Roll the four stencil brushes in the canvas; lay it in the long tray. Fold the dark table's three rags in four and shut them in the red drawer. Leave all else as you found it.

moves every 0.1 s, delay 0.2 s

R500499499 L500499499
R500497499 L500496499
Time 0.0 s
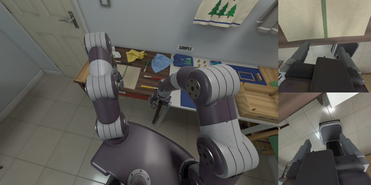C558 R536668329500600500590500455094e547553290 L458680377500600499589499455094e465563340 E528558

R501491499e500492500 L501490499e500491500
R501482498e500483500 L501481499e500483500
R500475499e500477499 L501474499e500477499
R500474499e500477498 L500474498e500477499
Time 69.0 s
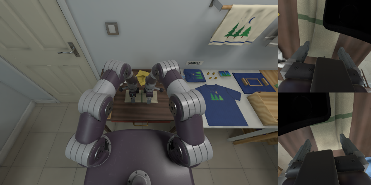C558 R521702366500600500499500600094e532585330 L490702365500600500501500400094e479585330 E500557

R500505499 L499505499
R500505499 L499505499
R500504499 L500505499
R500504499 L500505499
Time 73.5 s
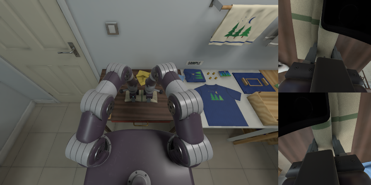C558 R521708365500600500499500600047e532589331 L490708365500600501501501400046e480590331 E500557

hold
hold
hold
hold
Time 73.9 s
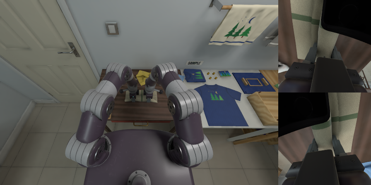C558 R521708365500600500499500600047e532589331 L490708365500600501501501400046e480590331 E500557

hold
hold
hold
hold
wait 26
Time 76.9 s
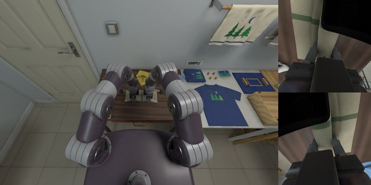C558 R521708365500600500499500600047e532589331 L490708365500600501501501400046e480590331 E500557

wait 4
R500500499500500500495 L500499500500500500495
hold
R500499499500500500495 L499500499500500500495
hold
hold
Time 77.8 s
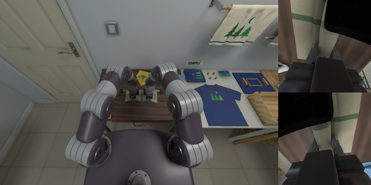C558 R522708365500600500499500600037e532590332 L490708365500600501501501400036e480590331 E500557

L500499499
hold
hold
hold
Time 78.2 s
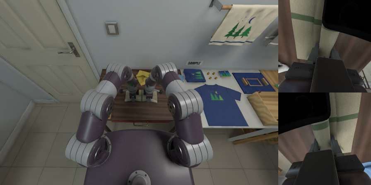C558 R521708365500600500499500600037e532590332 L490708365500600500501500400036e480590331 E500557

hold
hold
hold
hold
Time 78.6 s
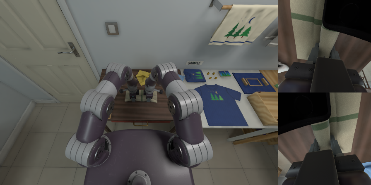C558 R522708365500600500499500600037e532590332 L490708365500600500501500400036e480590331 E500557

hold
hold
hold
hold
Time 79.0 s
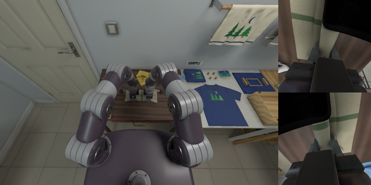C558 R522708365500600500499500600037e532590332 L490708365500600500501500400036e480590331 E500557

R500499499500500500497 L500499499500500500497
hold
R500499499500500500497
L500500500500500500497
hold
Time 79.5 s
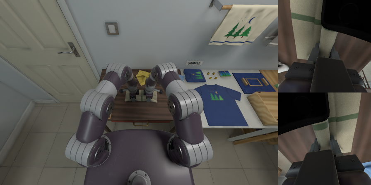C558 R522708366500600500499500600035e532589332 L490708365500600500501500400035e480590331 E500557

hold
hold
hold
hold
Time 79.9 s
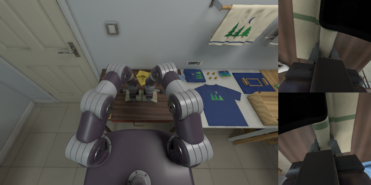C558 R521707366500600500499500600035e532589332 L490708365500600500501500400034e480590331 E500557

hold
hold
hold
hold
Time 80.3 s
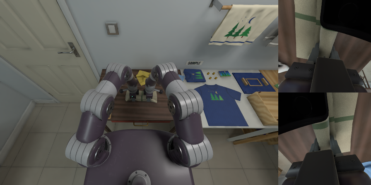C558 R521707366500600500500500600035e532589332 L490708365500600500501500400034e480590331 E500557

hold
hold
hold
hold
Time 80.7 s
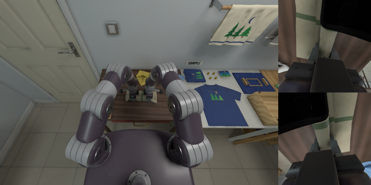C558 R521707366500600500500500600035e532589332 L490708365500600500501500400034e480590331 E500557

hold
hold
hold
hold
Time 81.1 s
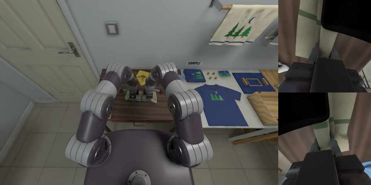C558 R521707366500600500499500600035e532589332 L490708365500600500501500400034e480590331 E500557

hold
hold
hold
hold
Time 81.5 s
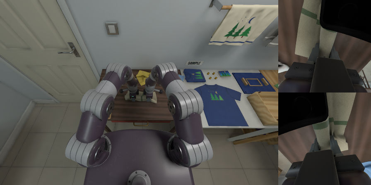C558 R521707366500600500499500600035e532589332 L490708365500600500501500400034e480590331 E500557

hold
hold
hold
hold
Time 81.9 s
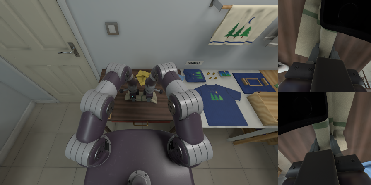C558 R521707366500600500499500600035e532589332 L490708365500600500501500400034e480590331 E500557

hold
hold
hold
hold
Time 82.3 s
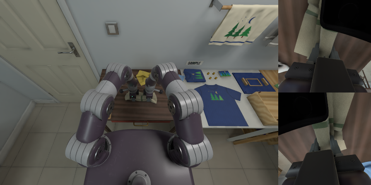C558 R521707366500600500499500600035e532589332 L490708365500600500501500400034e480590331 E500557

hold
hold
hold
hold
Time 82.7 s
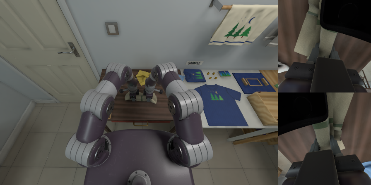C558 R521707366500600500499500600035e532589332 L490708365500600500500500400034e480590331 E500557

hold
hold
hold
hold
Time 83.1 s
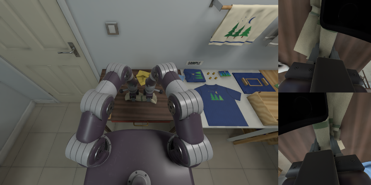C558 R521707366500600500499500600035e532589332 L490708365500600500501500400034e480590331 E500557

hold
hold
hold
hold
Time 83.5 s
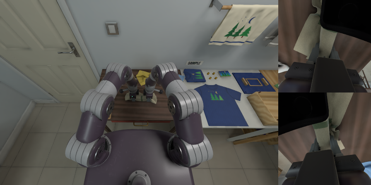C558 R521707366500600500499500600035e532589332 L490708365500600500501500400034e480590331 E500557

hold
hold
hold
hold
